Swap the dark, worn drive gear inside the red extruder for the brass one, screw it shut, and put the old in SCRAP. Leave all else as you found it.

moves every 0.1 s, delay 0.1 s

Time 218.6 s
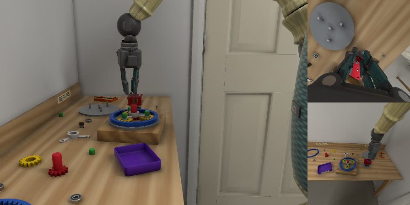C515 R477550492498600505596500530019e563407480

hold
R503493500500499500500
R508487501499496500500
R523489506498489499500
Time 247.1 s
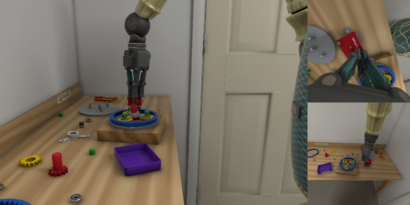C515 R483550475496600496552499415007e559401448

R498501508501559500500e482510442
R499501507501555500500e482513445
R500501505501535500500e488510463
Re494505484
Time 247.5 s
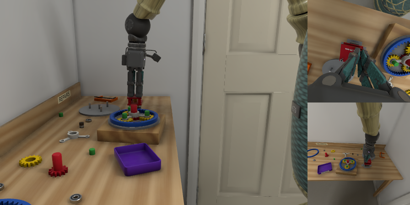C515 R483550478494600500480499402007e553405429

R500501500501501499500
hold
hold
R500501499500491500510e504496513
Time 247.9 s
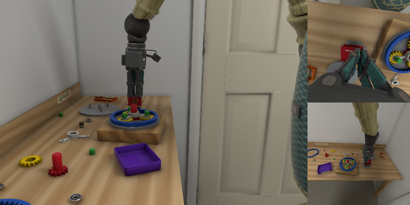C515 R483550478495600501478500402007e552406426

R500501497500480500507
R500501495500462500500
R501501493500447500500
R503500492500440500500e518491557
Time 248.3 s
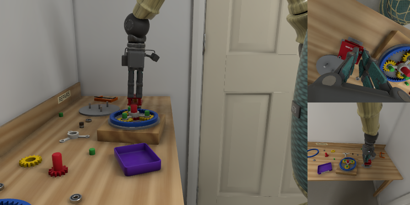C515 R483550476495600499529500404014e556403439

R505500493499440500500e518494558
R505500494499440500500e516498555
R506500495500440500500e515501553
R507501497500440500500
